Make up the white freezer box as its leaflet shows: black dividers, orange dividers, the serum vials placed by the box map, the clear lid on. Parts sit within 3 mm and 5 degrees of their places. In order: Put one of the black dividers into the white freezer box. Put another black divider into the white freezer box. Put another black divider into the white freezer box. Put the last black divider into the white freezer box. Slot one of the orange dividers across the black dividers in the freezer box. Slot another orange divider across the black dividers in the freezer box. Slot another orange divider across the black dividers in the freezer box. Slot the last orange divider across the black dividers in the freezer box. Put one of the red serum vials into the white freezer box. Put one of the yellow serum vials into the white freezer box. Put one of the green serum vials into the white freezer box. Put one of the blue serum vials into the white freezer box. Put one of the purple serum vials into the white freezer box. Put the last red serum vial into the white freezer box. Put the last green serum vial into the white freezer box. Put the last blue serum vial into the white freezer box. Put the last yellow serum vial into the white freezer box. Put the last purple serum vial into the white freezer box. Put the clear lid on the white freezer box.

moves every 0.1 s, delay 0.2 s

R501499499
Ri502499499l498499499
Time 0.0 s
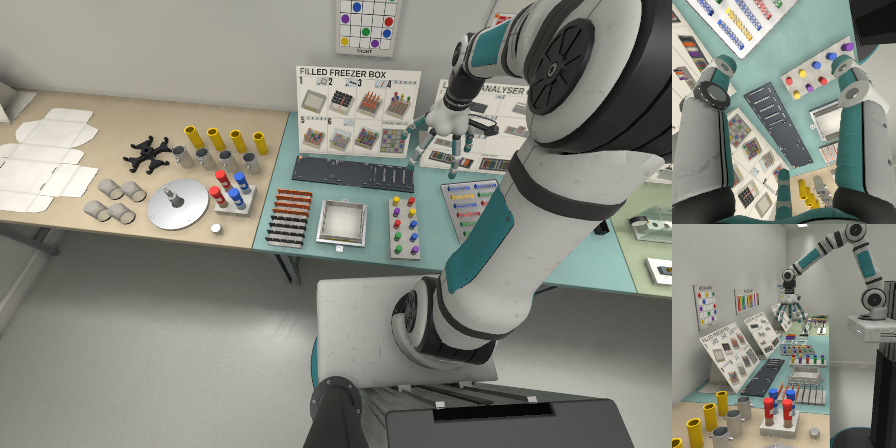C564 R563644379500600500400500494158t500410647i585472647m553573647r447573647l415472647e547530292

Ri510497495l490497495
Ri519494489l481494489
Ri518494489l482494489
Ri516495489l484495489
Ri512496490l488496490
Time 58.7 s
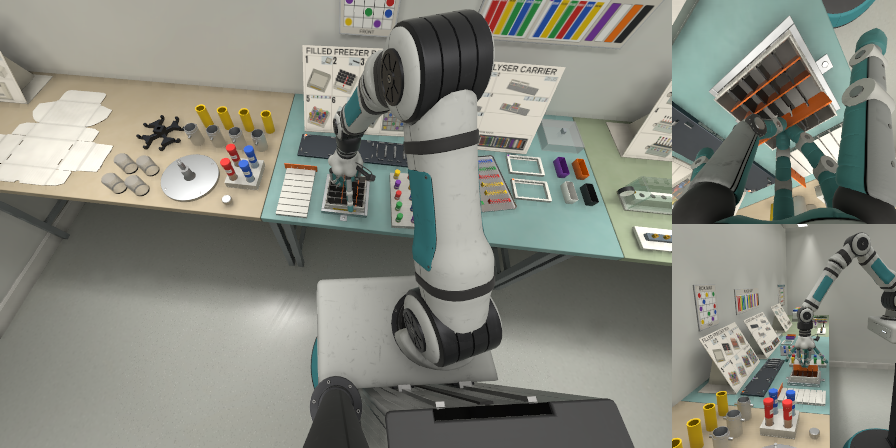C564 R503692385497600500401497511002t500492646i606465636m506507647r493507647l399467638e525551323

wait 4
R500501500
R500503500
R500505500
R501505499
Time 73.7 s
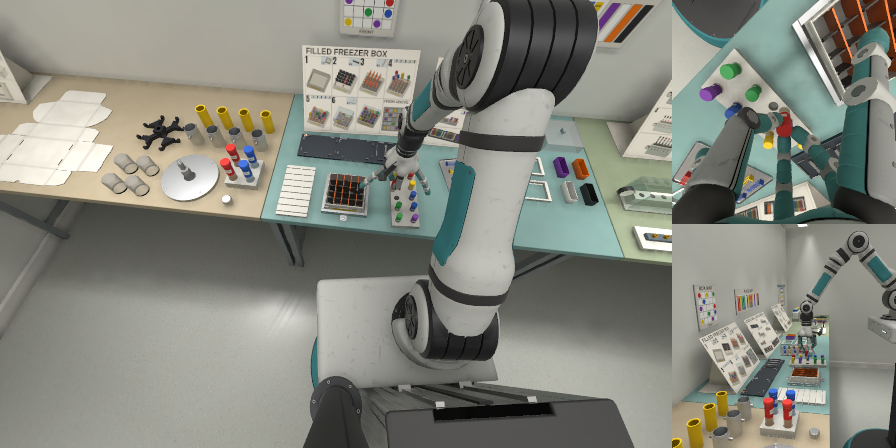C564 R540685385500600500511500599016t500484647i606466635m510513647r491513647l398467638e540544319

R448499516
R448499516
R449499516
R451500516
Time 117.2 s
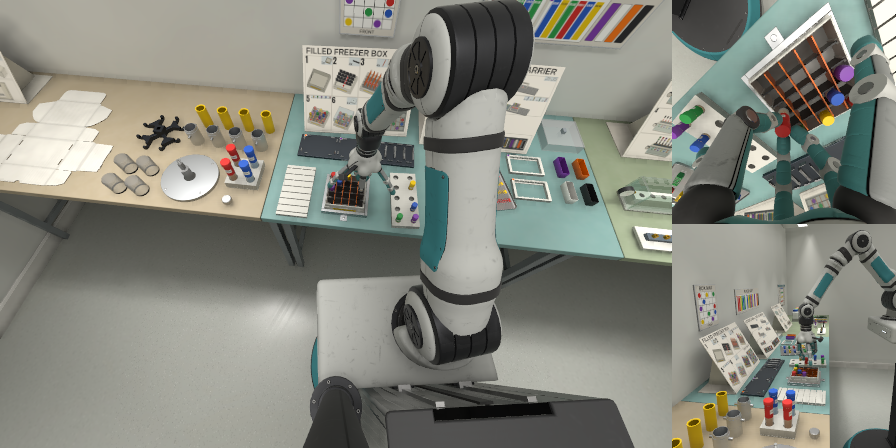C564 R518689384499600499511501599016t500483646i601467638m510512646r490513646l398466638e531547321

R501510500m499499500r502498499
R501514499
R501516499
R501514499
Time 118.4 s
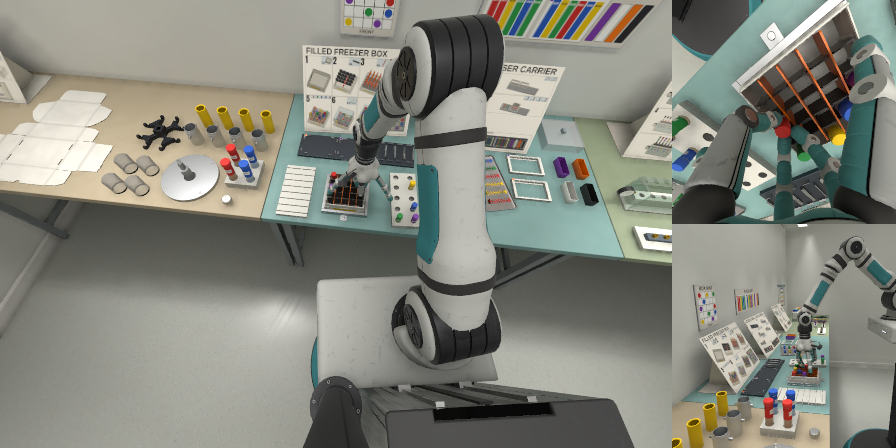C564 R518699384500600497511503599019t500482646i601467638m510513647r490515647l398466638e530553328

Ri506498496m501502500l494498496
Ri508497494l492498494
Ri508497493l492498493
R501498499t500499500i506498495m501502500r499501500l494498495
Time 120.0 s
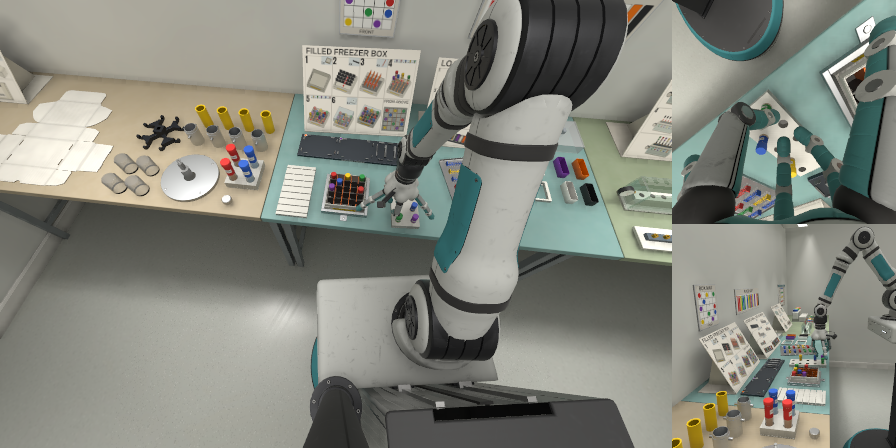C564 R547693361499600500511500599027t500478646i612464629m512517647r487517647l387463629e545540313

hold
R501501500
hold
hold
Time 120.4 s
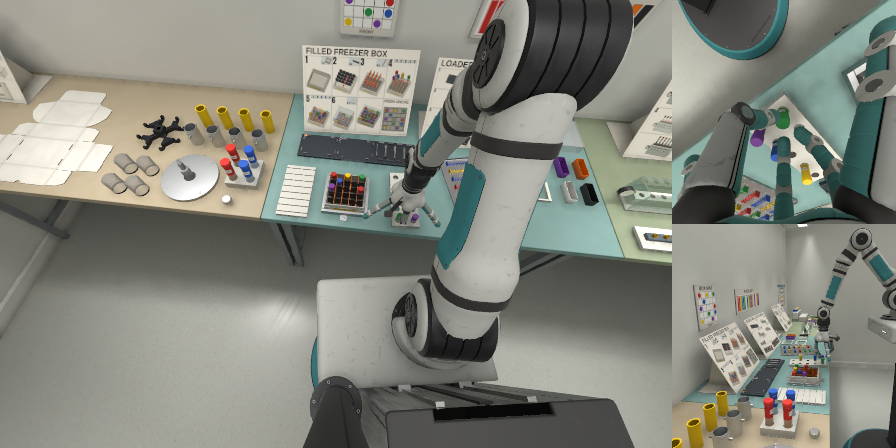C564 R549696359500600500511500599027t500478646i612464629m512517647r487517647l387463629e546542315

R500505499t500501500m498498499r501498500
R500510499t500505501m496495500r503496500
R501511499t500505500
R501508499t500505500m497496500r504496500
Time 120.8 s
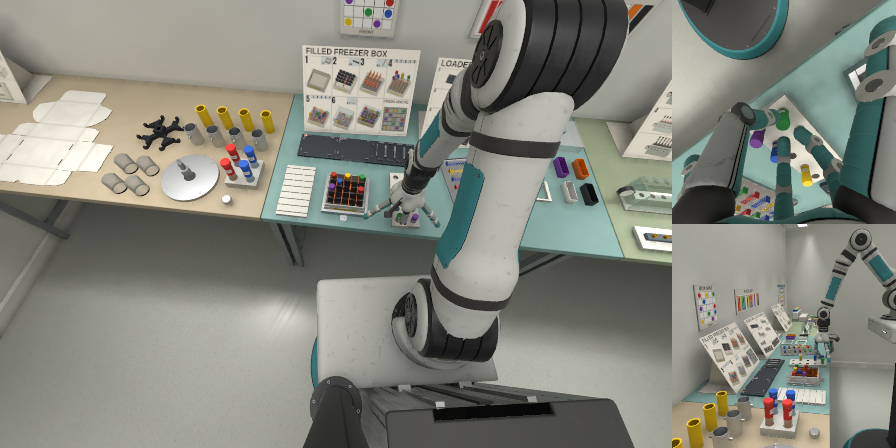C564 R549699359500600500511500599021t500481647i612464629m510515647r489515647l387463629e546543317

Rt500506500m496495500r504495500
Rt500501499m499498499r501499499
Rt500503497i498501502m498496497r502497497l502501502
Ri495502504l506502505
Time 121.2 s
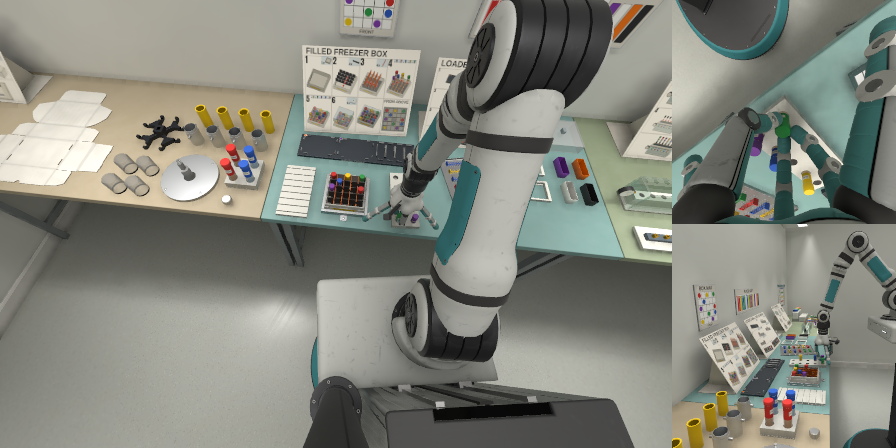C564 R549700359500600500511500599016t500484648i612464629m509512648r490514648l387463629e546544319

Rt500504498i494502505m498498498
Ri494502505r501498499l506502505
R501498499l505502504
R501491499i496501503l505501504
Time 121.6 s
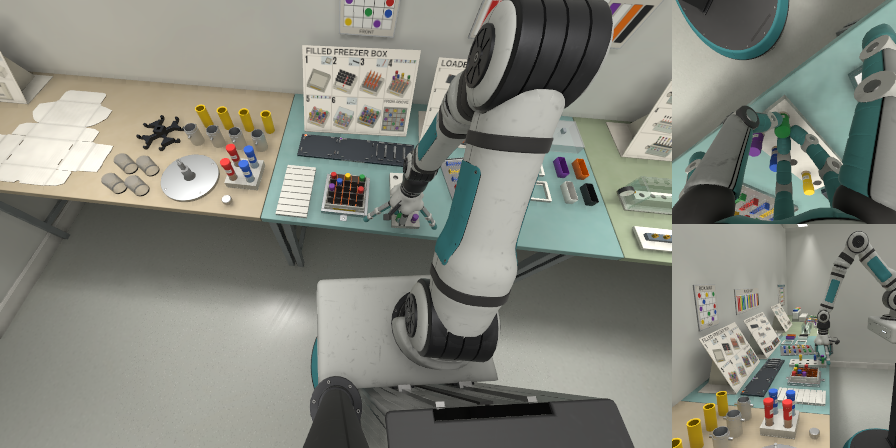C564 R549700359500600500511500599016t500483647i606466634m509512647r490513646l394466635e546544319

R499482500i496501503l504501503
R492469503
R482462507
R468468514
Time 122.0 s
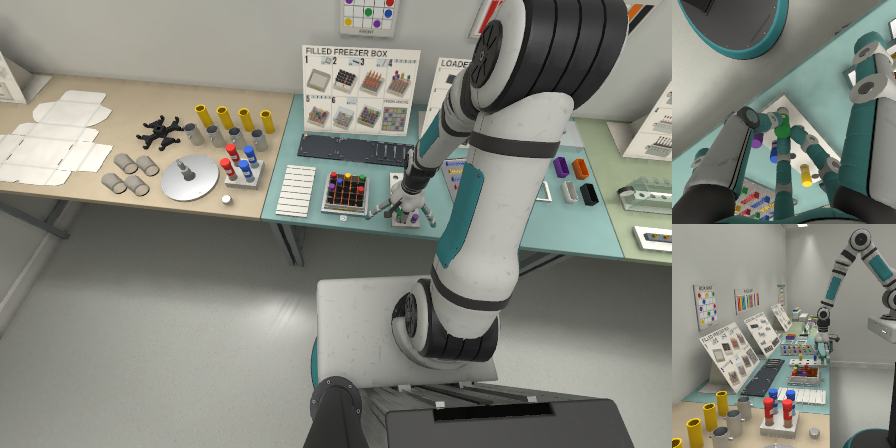C564 R546691360500600500511500599016t500483647i602467637m508512647r490513647l398467638e545540313

R456480520
R450491523
R450497523500500501500
R450499523
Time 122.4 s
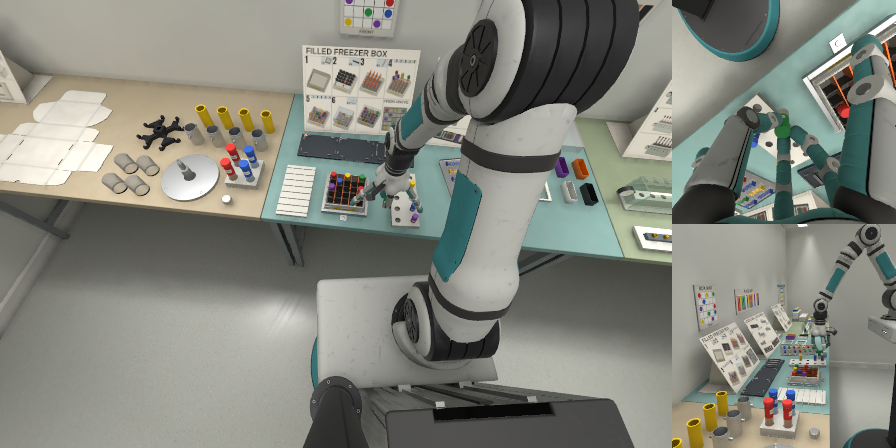C564 R530684368501600500511500599016t500483647i602467638m508512647r490513647l398467638e537538309

R451500522
R458503518
R468507514
R482510508
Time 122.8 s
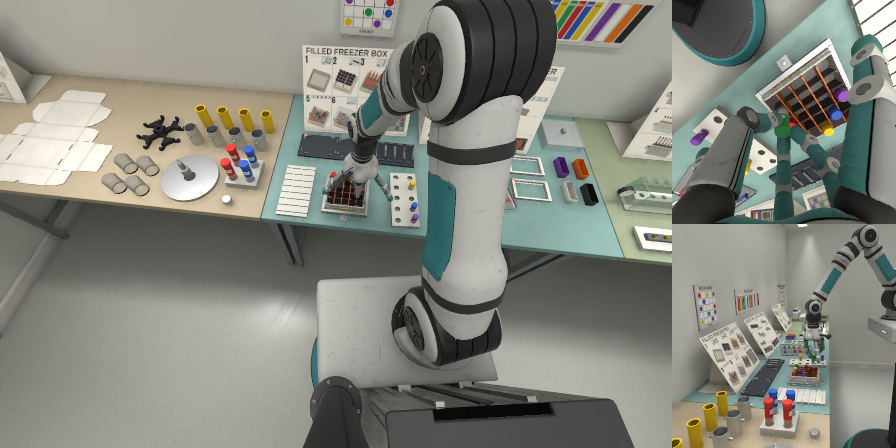C564 R508685377500600500511500599016t500483647i602467638m508512647r490513647l398467638e528543315

R493510503
R500506500
hold
hold
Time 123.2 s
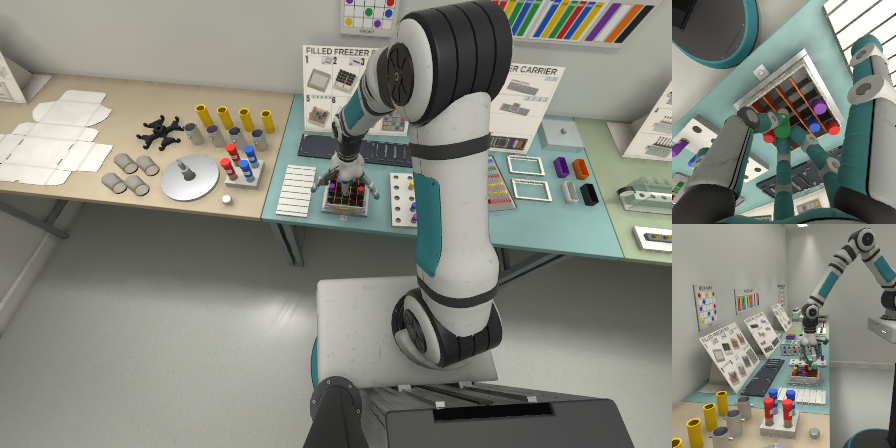C564 R505688379500600500511500599016t500483647i602467638m508512647r490513647l398467638e525546318

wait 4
R502498499
hold
hold
hold
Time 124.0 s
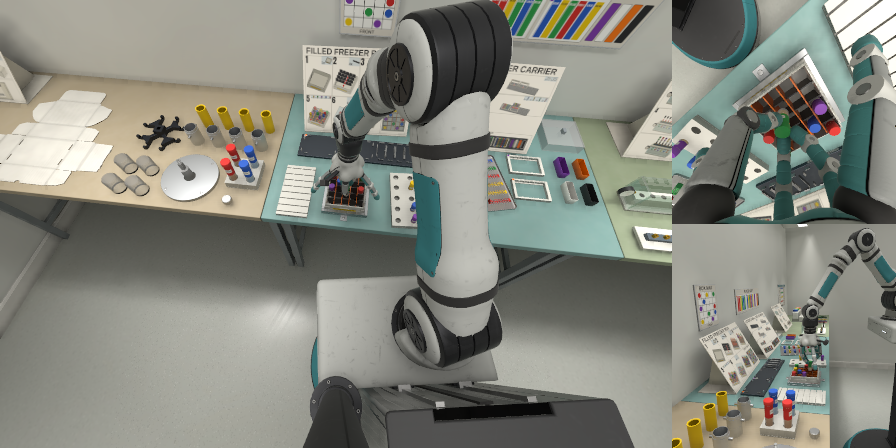C564 R505688379500600500511500599016t500483647i602467638m508512647r490513647l398467638e525546318

R500502500499500500500
R499506501498500501500
R500509500
R501511499
R501513499
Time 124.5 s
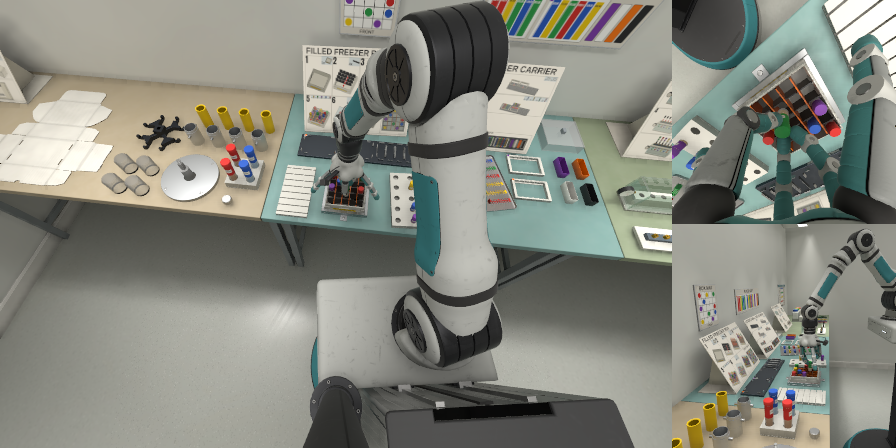C564 R504690380499600498511502599016t500483647i602467638m508512647r490513647l398467638e525548320

R501516499
R501514499
R501509499m500499500
R501504499t500501500r500499500
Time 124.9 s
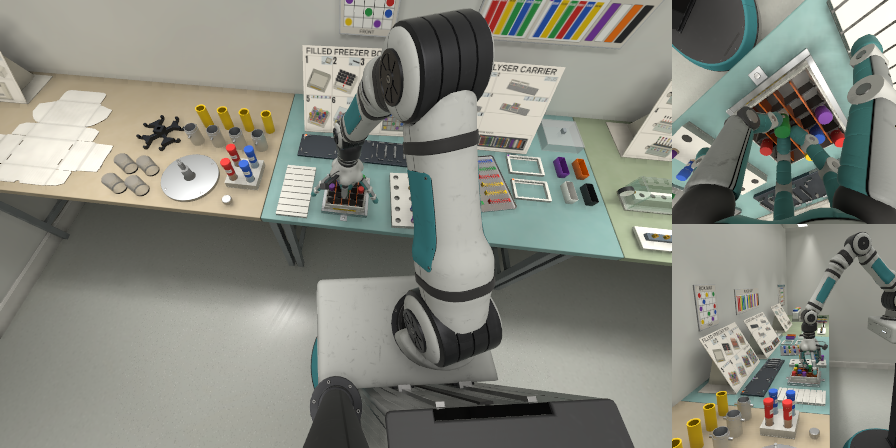C564 R505697379499600498511502599016t500483647i602467638m508512647r490513647l398467638e524551324

R501502499t500499500m500501500r500501500
R501501499
Rt500499500m500501500r499501500
Rt500499500m501501500r499501500
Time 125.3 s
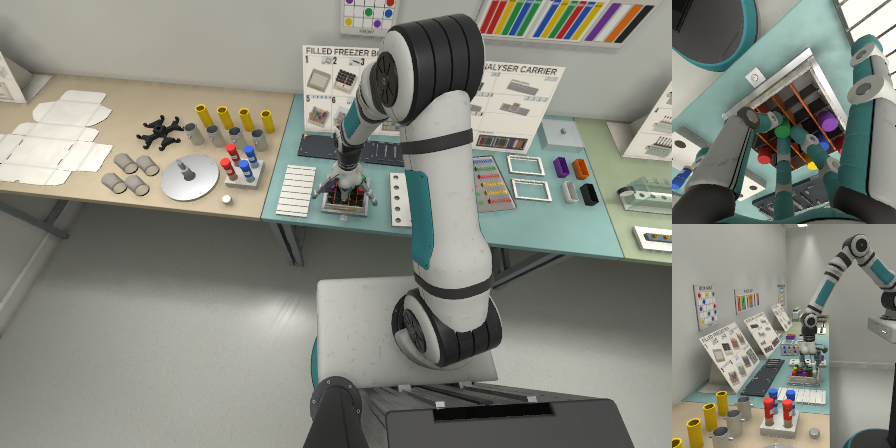C564 R504699380499600498511502599018t500483647i602467638m509513647r490514647l398467638e523552325

Rt500498500m501501500r499501500
hold
Rt500499500i505498496m502502500l495498496
Ri508497494l492498494
Ri509497493l491497493
R501498499t500499500i506498495m501502500r499501500
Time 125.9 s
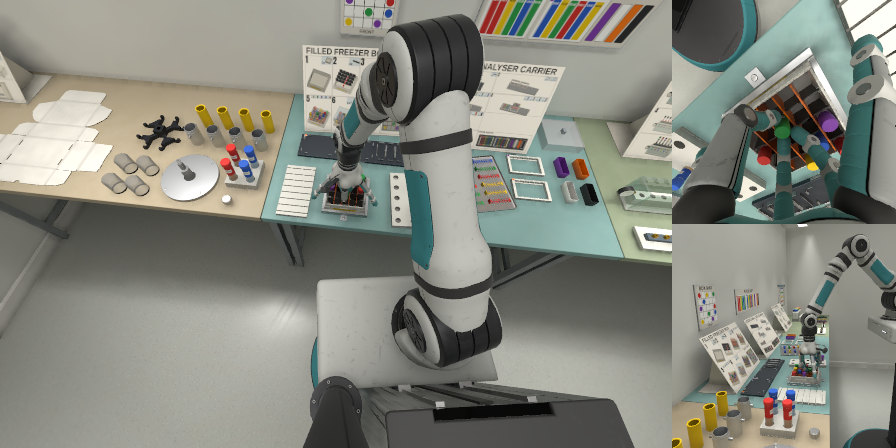C564 R504699379499600498511502599022t500480647i606466635m511515647r489515647l395466635e523552325

R501492499t500498500i503499497m502502500r499502500l496499497
R504485498
R518481496
R534482494i501500499l498499498
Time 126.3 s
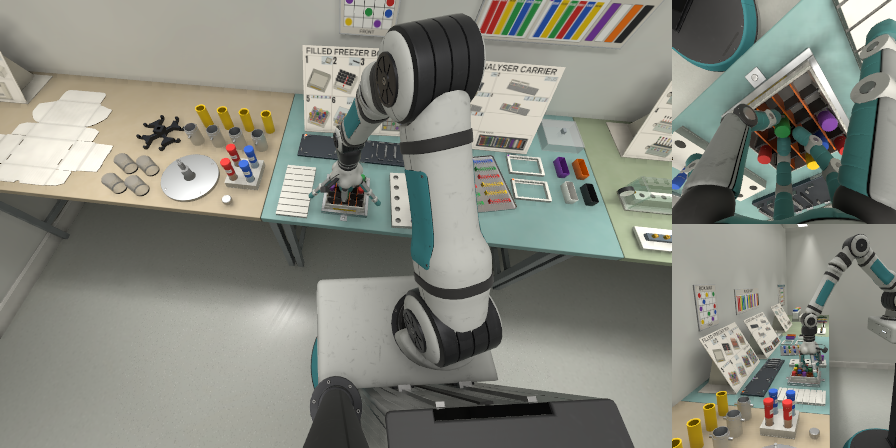C564 R505696379499600498511502599026t500479647i612464630m512517647r488517647l389464631e524550323

R546489492
R551495490501500499500
R552499490l499500499
R551499490
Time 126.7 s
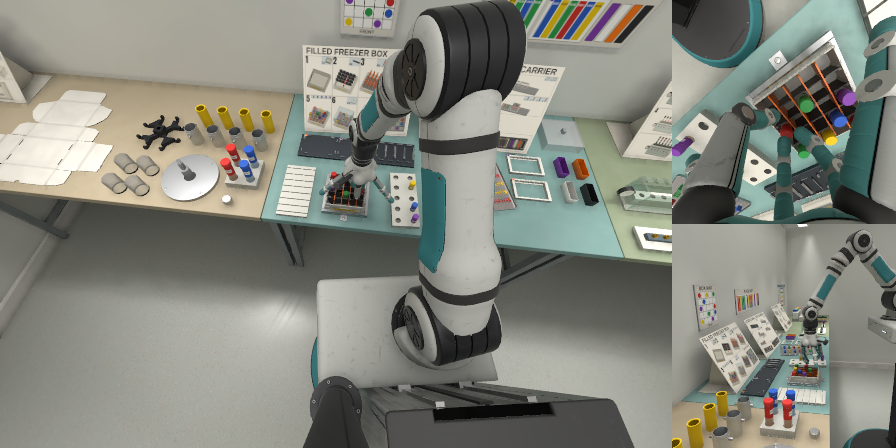C564 R519691377499600498511502599027t500478647i612464629m513517647r488517647l387463629e533545319

R552499490
R552499490
R551500491
R549501491501500499500
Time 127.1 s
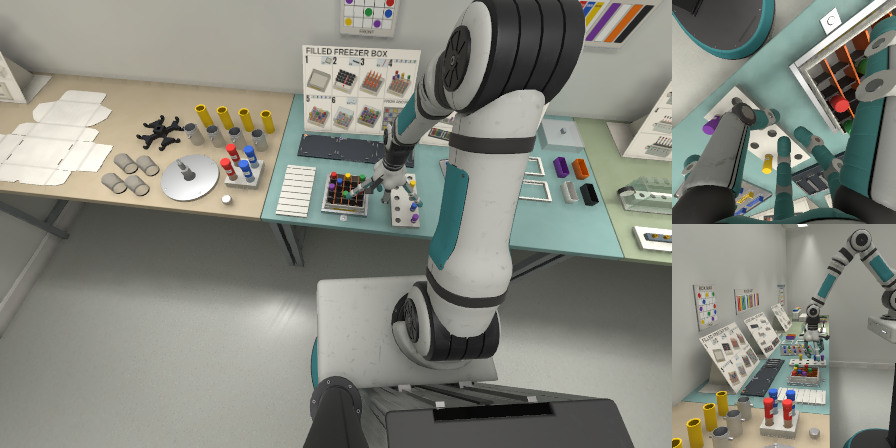C564 R541691373499600499511501599027t500478647i612464629m513517647r488517647l387464629e544543317

R541504492
R531508493
R517510496
R506509499
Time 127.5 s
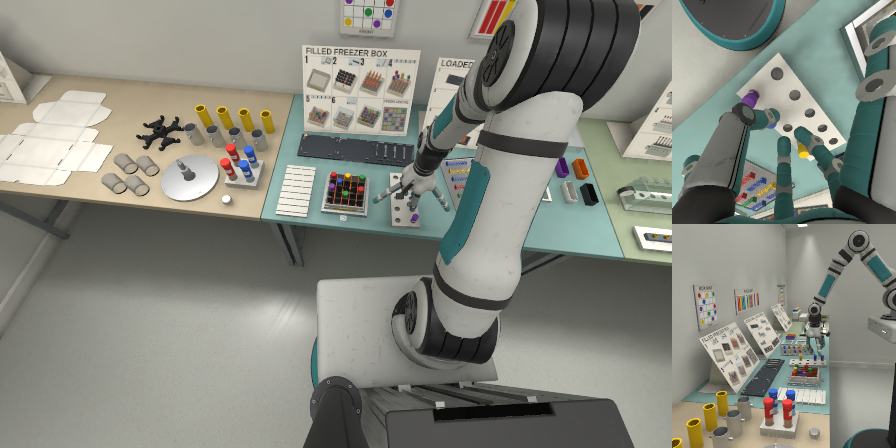C564 R561693370499600500511500599027t500478647i612464629m513517647r488517647l387464629e552544317

R501505500
hold
hold
hold
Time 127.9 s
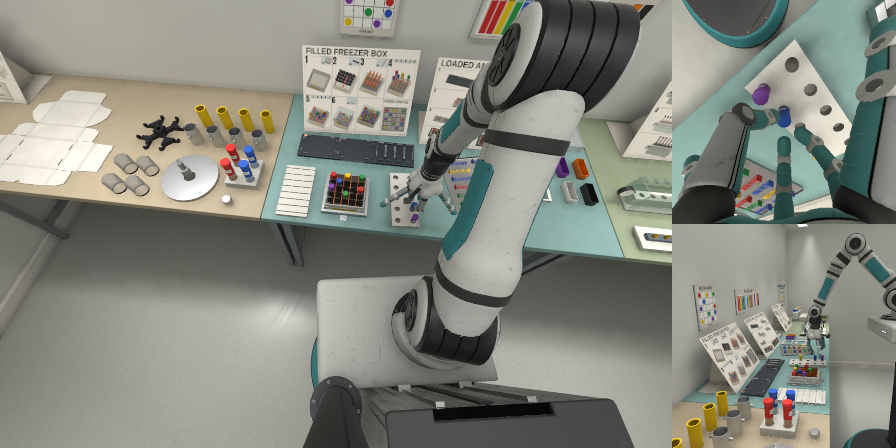C564 R563696370500600500511500599027t500478647i612464629m513517647r488517647l387464629e553545319

hold
hold
R499500499
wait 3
R500504499t500504500m497497500r502497500
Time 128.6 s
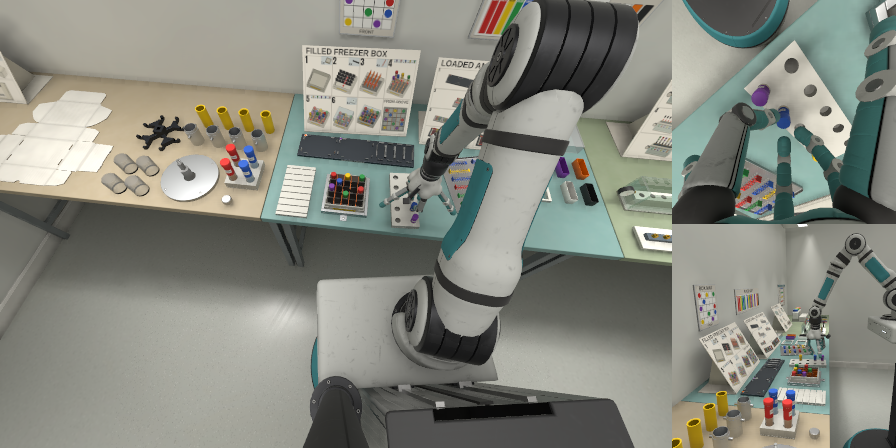C564 R563696370500600500511500599027t500478647i612464629m513517647r488517647l387464629e553545319

R500509499t500506500m496496500r503495500
R501511499m496496500
R501509499t500506500m496495500r504495500
Rt500501499m497495499r501499499
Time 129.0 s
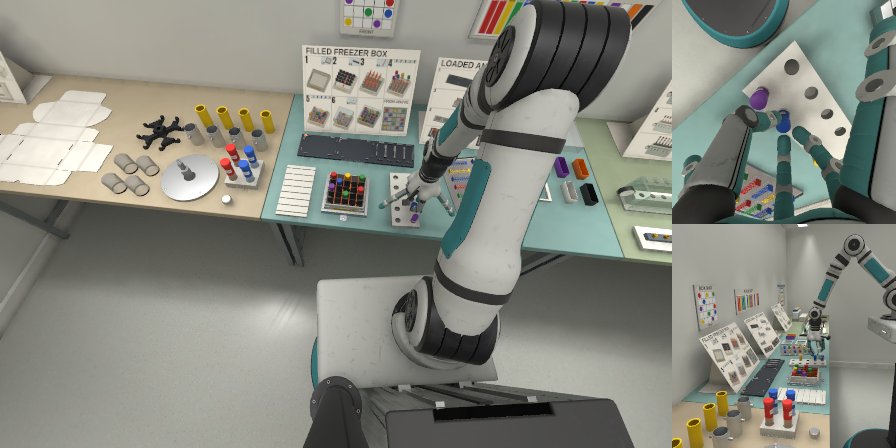C564 R563699370500600500511500599018t500483647i612464629m510514647r490514647l387464629e553547321

Rt500503498m499498498r502498498l501500500
Rt500505497i496501503m498497497r503496497l504501503
Ri495502505r502497498l506502505
Rt500505498i495502504l504501503
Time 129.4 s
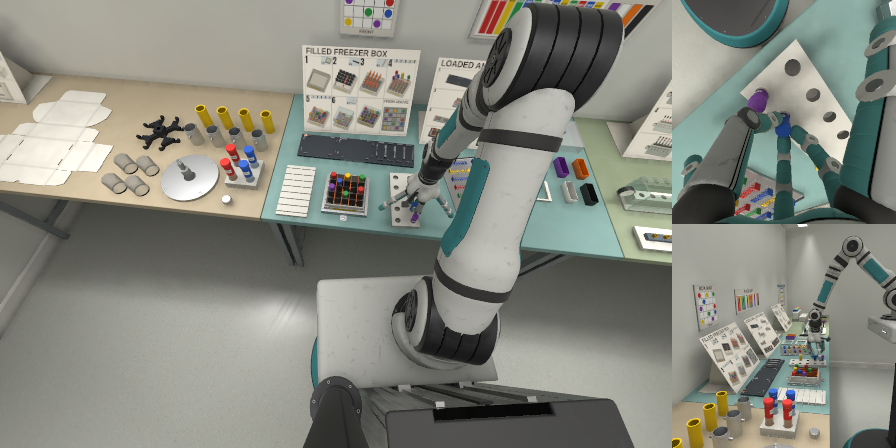C564 R563701370500600500511500599016t500484647i611464631m509513647r491513647l389464631e554548322

Rt500504498i495502504l504501503
Ri495501504r502496498l504501503
R500493499i495501503
R500484499500498500500
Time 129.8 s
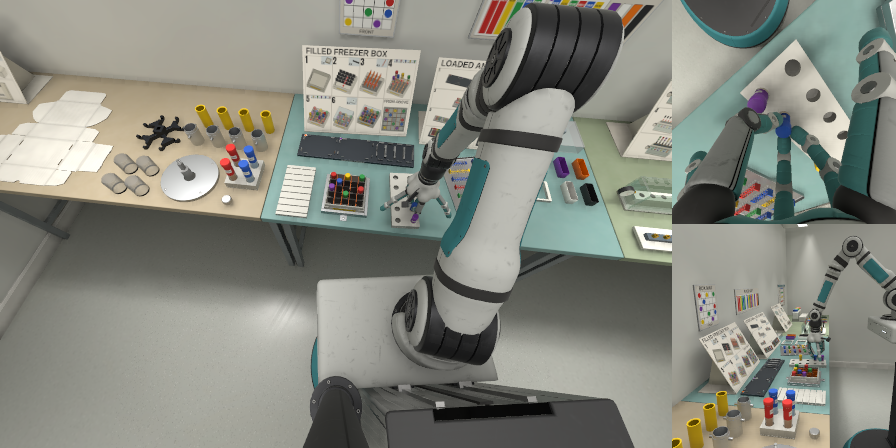C564 R563701370500600500511500599016t500484647i606466635m509513647r490513647l394465634e554548322

R496474500500489500500i497501502l502501502
R491467501500478500500
R480469503500469500500l503501502
R469477505500463500500
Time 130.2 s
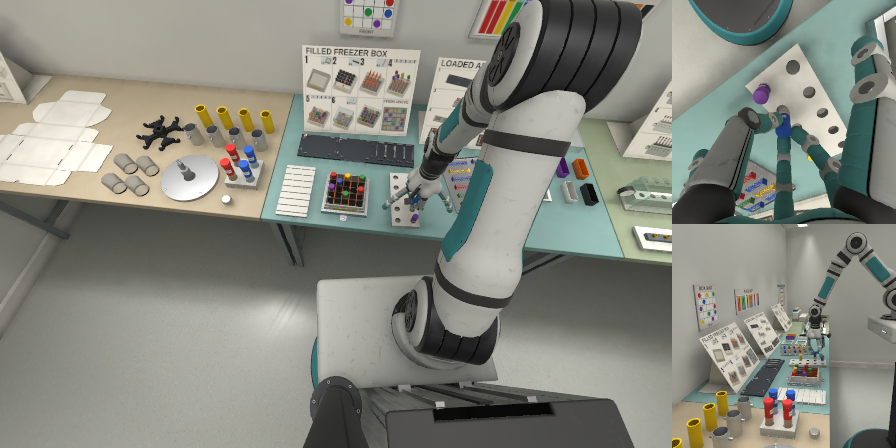C564 R561691370500600500495500600016t500484647i602467638m509513647r490513647l396466636e551542315

R459486507500462500500
R454491508500462501500
R452495508500463501500
R451498508500465500500
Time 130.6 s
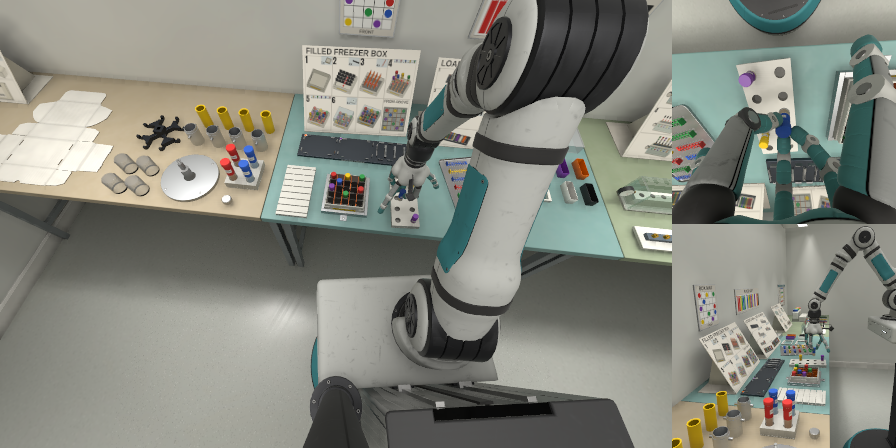C564 R544684373500600500443500582016t500484647i602467638m509513647r490513647l399467638e543539312

R452500507500466500500
R455502507500467501500
R465505506500471501500
R476508504500477501500
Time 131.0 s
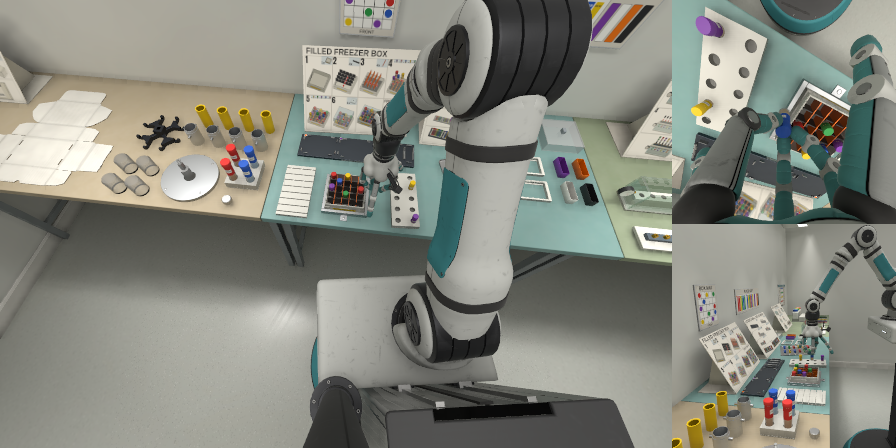C564 R524684376500600500410501543016t500484647i602467638m509513647r490513647l399467638e534541314

R488509501500486501500
R497508500500493501500
R501505499
hold
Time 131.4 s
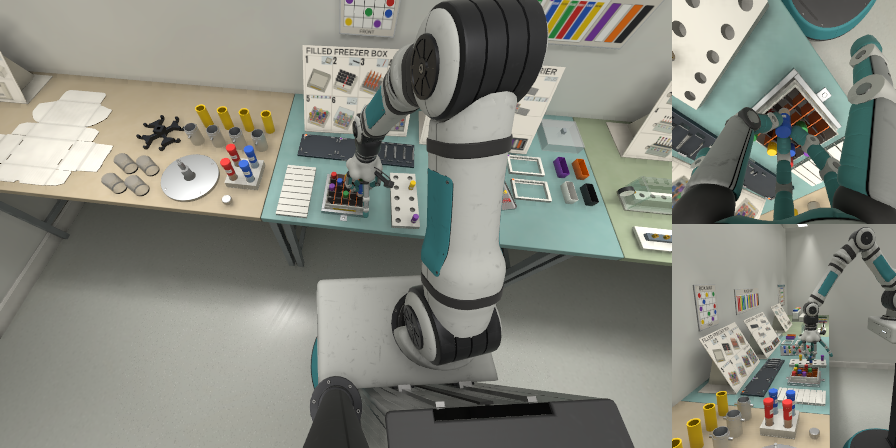C564 R517688378500600499402500520016t500484647i602467638m509513647r490513647l399467638e531544317

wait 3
R502499499
hold
R502499499
hold
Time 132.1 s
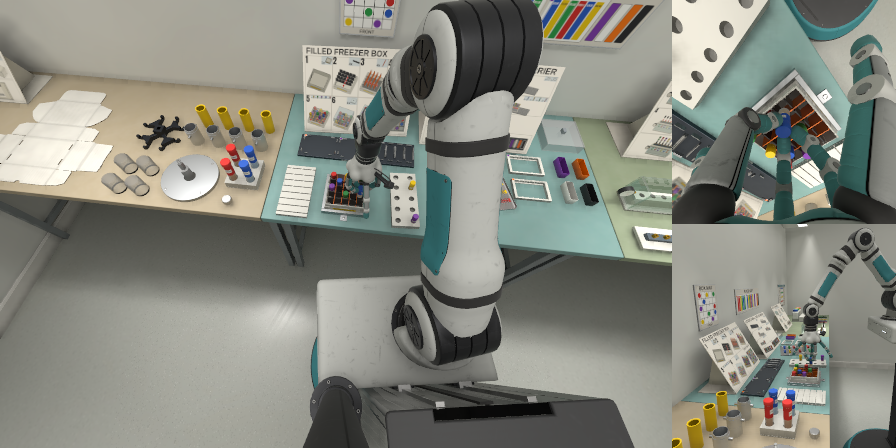C564 R517688378500600499402500520016t500484647i602467638m509513647r490513647l399467638e531544318

hold
hold
R500502499501500499500m499498499r501496498
R500505499501500498500
R500509499501500498500
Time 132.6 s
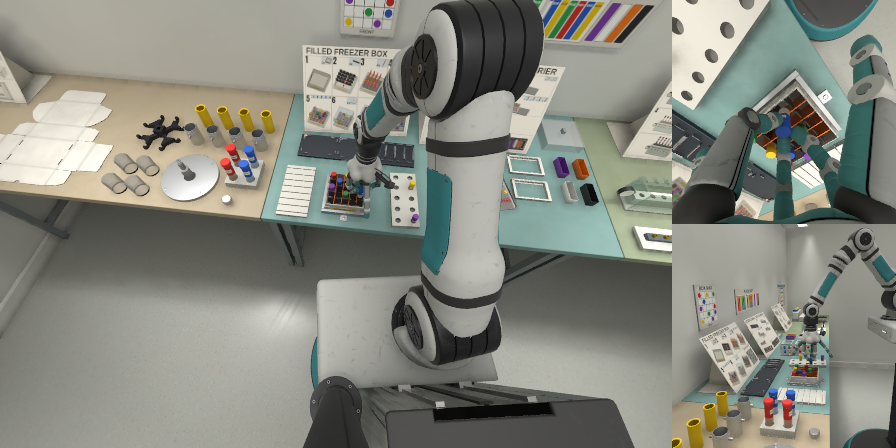C564 R517688378500600499402500520016t500484647i602467638m509513647r490513647l399467638e531545318

R501511499
R501514499
R501516499
R501514499
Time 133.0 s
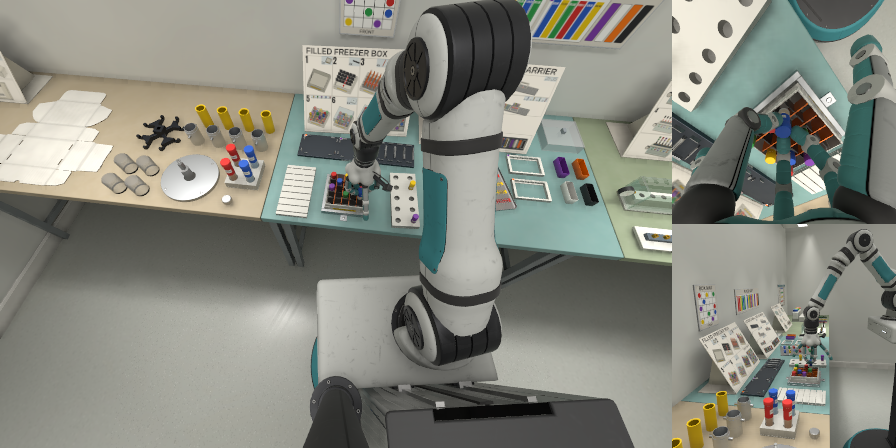C564 R517694378502600500402502520016t500484647i602467638m509513647r490513647l399467638e529547321

R501509499500500500500t500503498r502498499
R501505499t500501500m500499500r501499500
R501502499t500499500m500501500r499500500
Rr499500500
